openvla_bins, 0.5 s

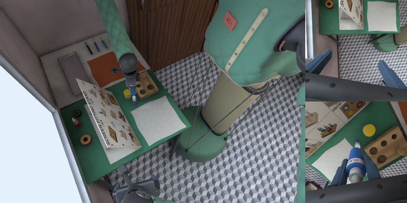R -110 -75 1051, 0 49 87, -8 -87 48, 35. L -56 275 647, -10 10 99, 97 -22 12, 110. Base. Camera 1880, 0 -48 -87

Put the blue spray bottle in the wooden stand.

160 108 204 128 128 128 0 128 128 128 128 128 128 255 128 128 128
